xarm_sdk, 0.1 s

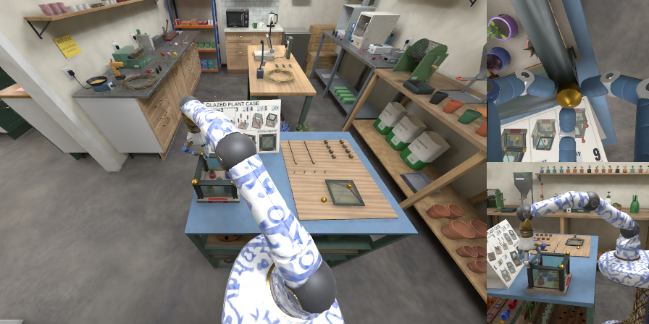R 558 348 1045, -1 1 -100, 77 64 0, 30, tips 0 -23 133, 20 12 133, -20 11 133. Base. Head 0 49. Camera 18 151 1605, 66 0 -75, 0 -100 0
arm.set_servo_cartesian([557.9, 348.2, 1045.2, 179.9, -0.6, 130.0])
arm.set_gripper_position(180)
arm.move_thumb(0.0, -23.4, 132.5)
arm.move_index(19.7, 11.5, 132.7)
arm.move_middle(-20.1, 11.2, 132.9)
base.move(0.0, 0.0, 0.0)
head.move(0.0, 48.7)

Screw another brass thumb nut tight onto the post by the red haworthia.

arm.set_servo_cartesian([558.0, 348.3, 1044.9, 179.6, -0.2, 158.5])
arm.move_thumb(0.0, -23.3, 132.5)
arm.move_index(19.9, 11.7, 132.9)
arm.move_middle(-20.2, 11.2, 132.8)
head.move(-0.1, 48.7)
